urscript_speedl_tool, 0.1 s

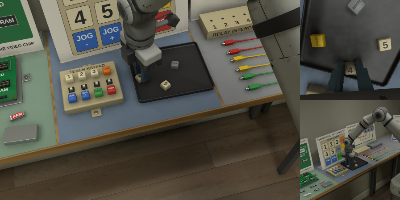R -32 663 548, 0 100 1, 57 1 -82, 20. Camera 685, -1 82 57, 100 2 0

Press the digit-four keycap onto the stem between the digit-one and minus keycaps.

speedl(in_tool([0.000, 0.000, 0.000, 0.00, 0.00, 0.00]), a=5)
rq_move(255)
